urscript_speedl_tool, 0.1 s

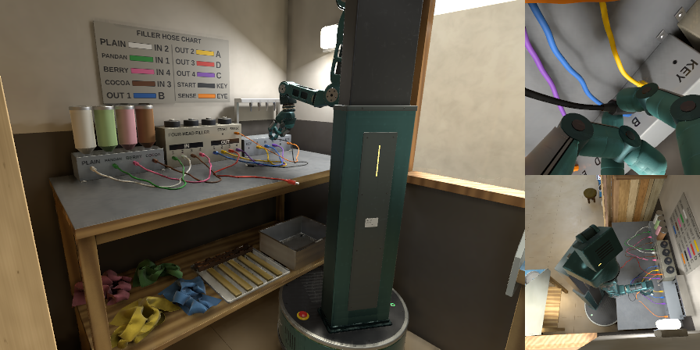R 63 195 1446, -41 83 38, -62 -56 55, 20, tips 0 29 106, 11 6 149, -11 6 149. Base. Camera 298, 0 25 97, 100 -1 0

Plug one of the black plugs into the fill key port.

speedl(in_tool([0.110, 0.061, 0.106, 0.17, -0.11, 0.14]), a=5)
rq_move(223)
set_thumb([0.000, 0.000, 0.000])
set_index([0.000, 0.000, 0.000])
set_middle([0.000, 0.000, 0.000])
set_base([0.000, 0.000, 0.00])
